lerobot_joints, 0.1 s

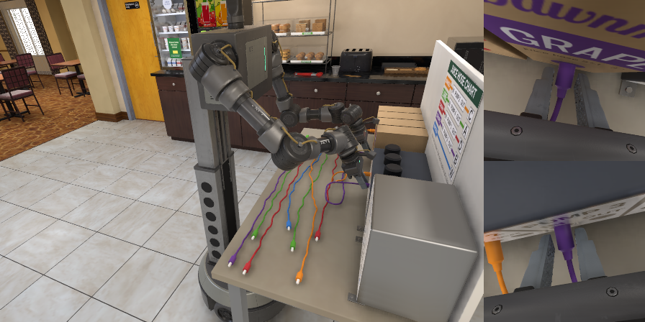R joints 46 9 -69 76 -47 -59 116, 576 -7 62, 47 13 -87, 1 -99 -14, 25. L joints 13 9 -1 93 -29 -76 31, 576 285 63, 46 3 -89, 0 -100 -3, 25. Torso joints 918. Base. Camera 561 -1073 715, -39 79 -47, 91 41 -7
{"right_j1.pos": 45.7, "right_j2.pos": 8.7, "right_j3.pos": -68.8, "right_j4.pos": 76.5, "right_j5.pos": -46.5, "right_j6.pos": -59.0, "right_j7.pos": 116.1, "right_grip.pos": 22, "left_j1.pos": 12.6, "left_j2.pos": 9.2, "left_j3.pos": -1.4, "left_j4.pos": 92.6, "left_j5.pos": -28.9, "left_j6.pos": -75.7, "left_j7.pos": 31.1, "left_grip.pos": 22, "t1.pos": 918.4, "forward.pos": 0.0, "left.pos": 0.0, "turn_left.pos": 0.0}

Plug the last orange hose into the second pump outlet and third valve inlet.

{"right_j1.pos": 44.8, "right_j2.pos": 9.1, "right_j3.pos": -66.3, "right_j4.pos": 79.5, "right_j5.pos": -50.4, "right_j6.pos": -61.5, "right_j7.pos": 118.5, "right_grip.pos": 22, "left_j1.pos": 11.8, "left_j2.pos": 7.8, "left_j3.pos": 1.1, "left_j4.pos": 95.5, "left_j5.pos": -30.9, "left_j6.pos": -78.1, "left_j7.pos": 30.6, "left_grip.pos": 22, "t1.pos": 918.4, "forward.pos": 0.0, "left.pos": 0.0, "turn_left.pos": 0.0}
